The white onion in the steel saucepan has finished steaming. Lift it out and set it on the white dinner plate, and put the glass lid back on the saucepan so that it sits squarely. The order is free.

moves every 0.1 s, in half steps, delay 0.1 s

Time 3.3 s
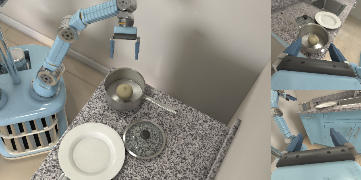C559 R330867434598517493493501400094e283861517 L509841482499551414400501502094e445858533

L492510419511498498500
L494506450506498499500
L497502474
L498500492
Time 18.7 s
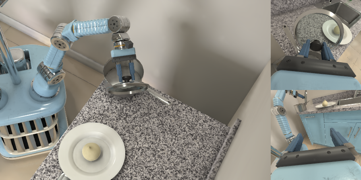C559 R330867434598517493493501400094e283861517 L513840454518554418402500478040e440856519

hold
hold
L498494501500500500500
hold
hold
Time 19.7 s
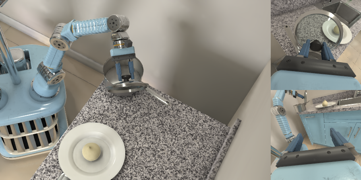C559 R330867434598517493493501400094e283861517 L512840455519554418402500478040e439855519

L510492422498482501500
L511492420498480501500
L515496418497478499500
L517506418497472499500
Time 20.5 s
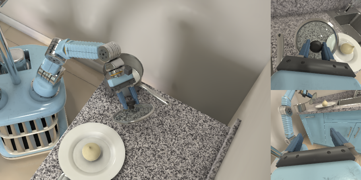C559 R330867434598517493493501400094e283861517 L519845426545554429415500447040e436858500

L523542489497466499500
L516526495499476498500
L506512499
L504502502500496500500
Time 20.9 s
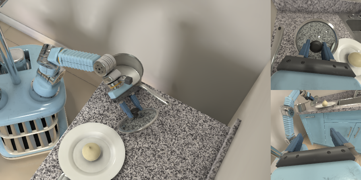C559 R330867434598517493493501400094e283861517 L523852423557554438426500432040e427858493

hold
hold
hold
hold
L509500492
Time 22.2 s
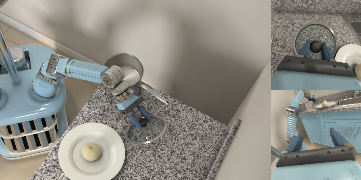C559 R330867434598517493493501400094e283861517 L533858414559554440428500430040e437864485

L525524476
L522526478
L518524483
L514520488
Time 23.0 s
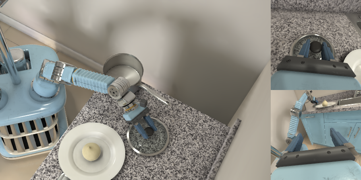C559 R330867434598517493493501400094e283861517 L539867407560553440429501430040e442869479

hold
hold
hold
L499496503500500500540
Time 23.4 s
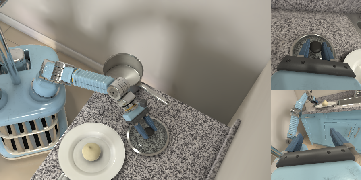C559 R330867434598517493493501400094e283861517 L539867407560553441429501429040e442870479

L499496503500500500540
L499496503498500501537
hold
hold
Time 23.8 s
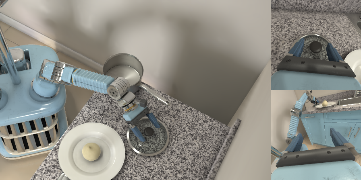C559 R330867434598517493493501400094e283861517 L539867407560553440429500429084e442870479

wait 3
L494484506
L486462512
L472438528500502500500
L462422545501506502500
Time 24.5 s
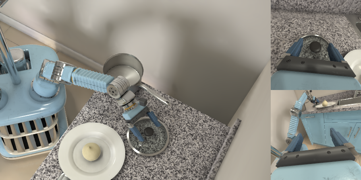C559 R330867434598517493493501400094e283861517 L538864408560553440429500429085e442869480

L452416560501512502500
L448420574501518502500
L443430581504522502500
L444442590504522502500
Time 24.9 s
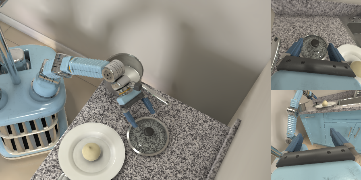C559 R330867434598517493493501400094e283861517 L530850418555554437425500434085e442864488

L446454598504522502500
L451468607502524503500e475466588
L457484613505524504500e478474589
L465500615505524504500e478478582
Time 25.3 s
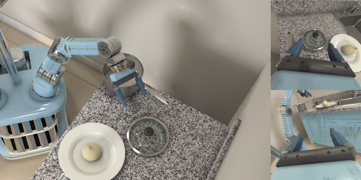C559 R330867434598517493493501400094e283861517 L520841435545556430416500446085e438857504

L471510617507522505500
L474514619506522503500
L475514609506518503500
L478514594506516503500
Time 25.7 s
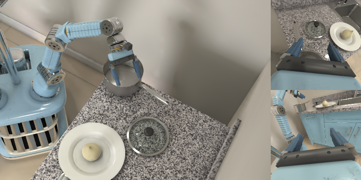C559 R330867434598517493493501400094e283861517 L515842457533559427409500458085e433854517

L484508567504512502500e492498493
L491504540e495500480
L496500516e497500479
hold
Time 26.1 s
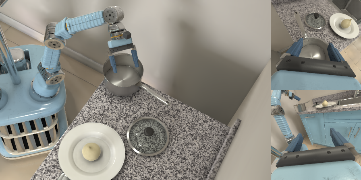C559 R330867434598517493493501400094e283861517 L512844470527561426406499466085e431853518

L499498503
L499498503
hold
L498502501502500499500
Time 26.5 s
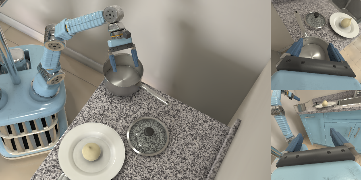C559 R330867434598517493493501400094e283861517 L511844471526561426406499466085e431853517

L500522500507500500500
L501546497511500503500
L501566495515500505500
L501570495515500505500
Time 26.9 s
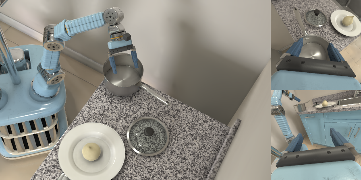C559 R330867434598517493493501400094e283861517 L511847471526563427406500466085e429853515

L501568495512500505500
L500558493508500502500
L503538485505496501500
L507514475503494501500
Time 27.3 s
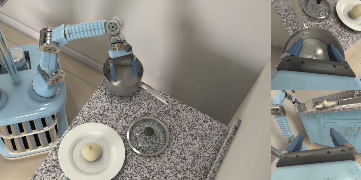C559 R330867434598517493493501400094e283861517 L512861469524570433406500466085e426853511

L510500469500490500500
L511496468500490500500
L509496467500490500500
L509496464500490500500
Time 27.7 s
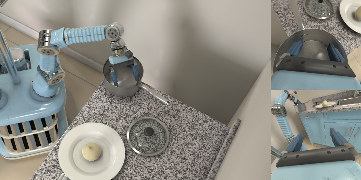C559 R330867434598517493493501400094e283861517 L513864464527571435408500461085e425854508

L508498463499490498500
L509498464499490498500
L509498464500490500500
L510496466500490500500e505504488
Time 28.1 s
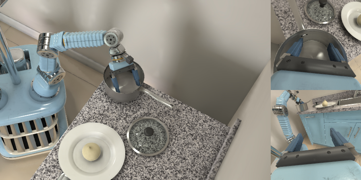C559 R330867434598517493493501400094e283861517 L515864457532571437411500455085e425854505

L509496467500492500500
L506496471498492501500
L500494488
L492492507
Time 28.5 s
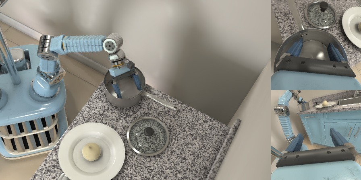C559 R330867434598517493493501400094e283861517 L517863451535571439413500450085e426855502

L491492517499500498500
hold
L499496505
hold
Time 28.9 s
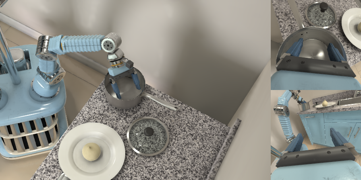C559 R330867434598517493493501400094e283861517 L516863452536571439414500449085e424855502

L499496503
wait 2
L496472509496502498500
L494442513490504494500
L494410513483502491500
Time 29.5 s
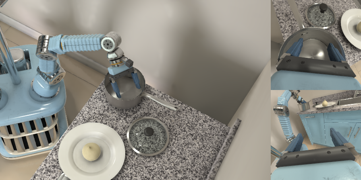C559 R330867434598517493493501400094e283861517 L516860453536570438414500450085e424855503

L500398500480500489500
L519412466481490488500
L538436430482480489500
L551466401485472490500
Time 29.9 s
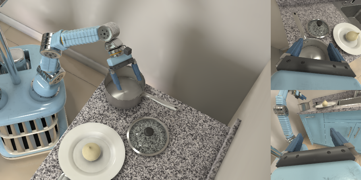C559 R330867434598517493493501400094e283861517 L517844450542560432415500447085e428855506

L554484394488468491500
L555502392491468492500
L553516393492468493500
L550536399494472494500
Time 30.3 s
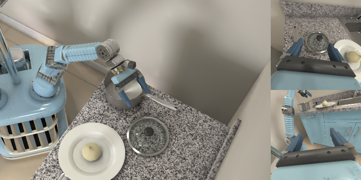C559 R330867434598517493493501400094e283861517 L527841431558553438427500432085e435860493

L544548408495474496500
L535552422496478498500
L527546438499482498500
L517530462500490500500
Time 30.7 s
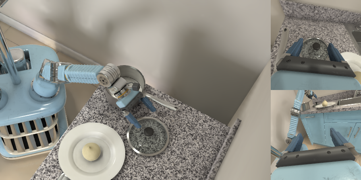C559 R330867434598517493493501400094e283861517 L534849416568550446438500422085e440868480

L510514481
hold
hold
hold
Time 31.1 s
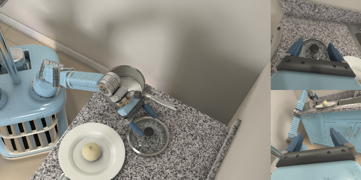C559 R330867434598517493493501400094e283861517 L536854410570550449441500419085e442872476

L505514497499500498481
L511532491
L516550488e472508475
L516552488
L514546492
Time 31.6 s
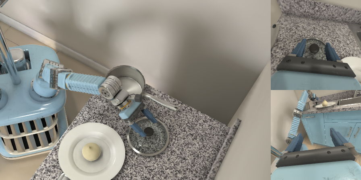C559 R330867434598517493493501400094e283861517 L538859408570550449441500419066e439872473

L507534496
L503518501
hold
hold
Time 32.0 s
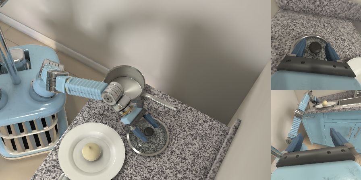C559 R330867434598517493493501400094e283861517 L540866407570549449441500419066e436873471

hold
L499496503500500500460
L499496503500500500460
L499496503500500500460
L498496501500500500460
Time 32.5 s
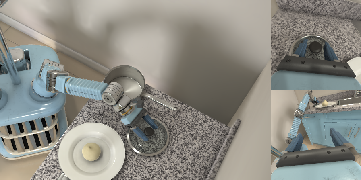C559 R330867434598517493493501400094e283861517 L540867407570550449441500419057e436873471

L500498500500500500490
L500498500500500500490
L499498503500500500490
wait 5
L493474500500510500500
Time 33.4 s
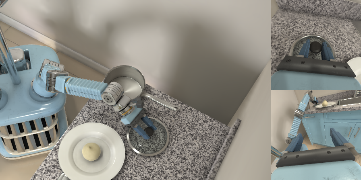C559 R330867434598517493493501400094e283861517 L540866407570550449441500419040e436873471

L486450499500518500500
L468422500497526499500
L452412505497526499500
L434412506497524499500
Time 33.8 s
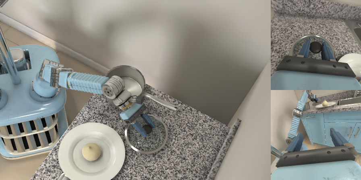C559 R330867434598517493493501400094e283861517 L537860407565550443434500425040e440872475

L424416509499520498500
L418424510500518500500
L418428518500518500500
L425436539500520500500
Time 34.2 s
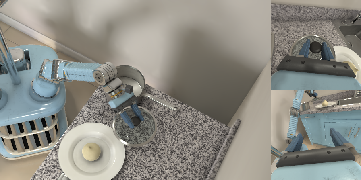C559 R330867434598517493493501400094e283861517 L522843408556550434423500436040e441868482

L435442559499524498500
L457456581500526500500e471462561
L478470594500528500500e486468568
L498486600498528501500e501474573
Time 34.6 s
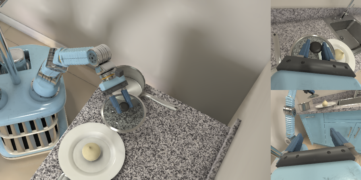C559 R330867434598517493493501400094e283861517 L511834420545550426414500448040e436861491

L506494603498528501500
L511500602500528500500
L509504603500528500500
L505512604500530500500
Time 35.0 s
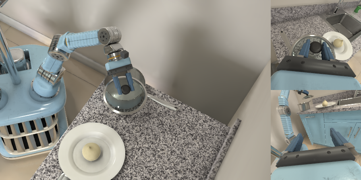C559 R330867434598517493493501400094e283862517 L512833436532549419407500463040e438857505

L497520599500532500500
L490526582500532500500
L485528562500528500500
L486518536
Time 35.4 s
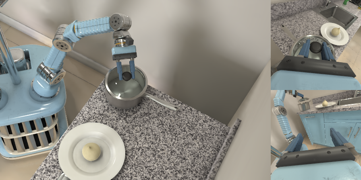C559 R330867434598517493493501400094e283861517 L513837454516549414402500482040e442856518

L490506515500506500500
L495496503
hold
hold
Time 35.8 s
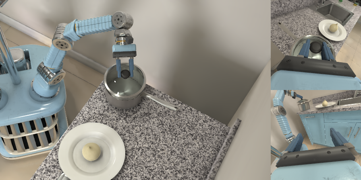C559 R330867434598517493493501400094e283861517 L511840458509549413401500489040e441856520

L498498501
L498504501
L497508502
L498510504
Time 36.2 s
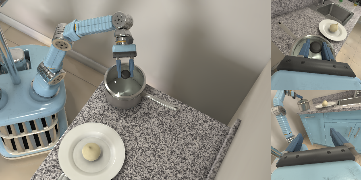C559 R330867434598517493493501400094e283862517 L511841458509549413401500489040e440856519

L498508504502500499500
L499508503
L499508503
L498510501
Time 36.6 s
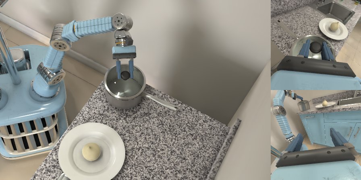C559 R330867434598517493493501400094e283862517 L511843458510550414401500489040e438855518

L497508502
L497508502
L498508504
L499496503
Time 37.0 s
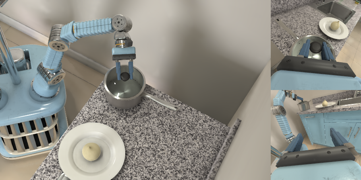C559 R330867434598517493493501400094e283861517 L511845458510549414401500489040e436855517

hold
hold
hold
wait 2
L499498503500500500540
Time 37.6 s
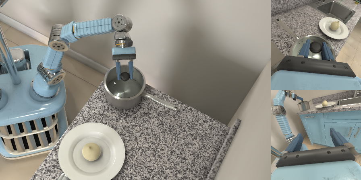C559 R330867434598517493493501400094e283862517 L511845458510550414401500489040e436855517

L499498503500500500540
L499498503500500500540
L499496503500500500530
hold
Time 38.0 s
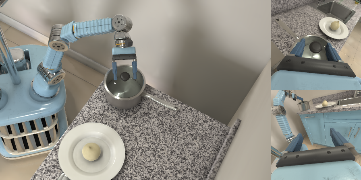C559 R330867434598517493493501400094e283861517 L511845458510550414401500489078e436855517

hold
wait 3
L498484508
L497466518
L495450540501500502500
